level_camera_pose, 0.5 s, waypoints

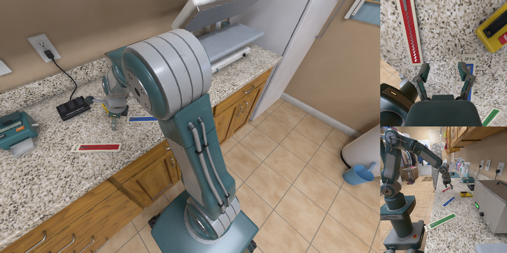R -308 506 409, -34 94 -1, -2 0 100, 55. Base. Camera 575, 0 79 61, 100 0 0
R423626352466594499498500600055 B500500500

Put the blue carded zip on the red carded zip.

R445629373467594499499500600055
